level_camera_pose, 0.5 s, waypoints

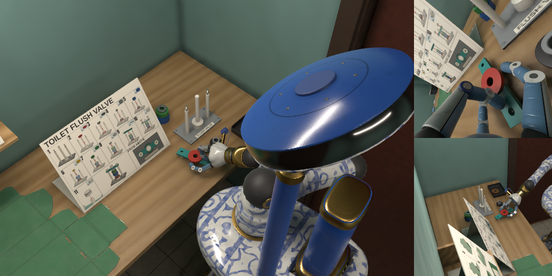R -42 1424 1071, -81 42 40, 38 91 -18, 62, tips 0 28 102, 39 22 147, -39 22 147. Base. Camera 1472, 0 78 63, 100 0 0
R489856518419542540538591482062t500500500i500500500m500500500 B500500500

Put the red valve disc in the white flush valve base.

R489856518419543540539590482039t500501499i488494499m511494499
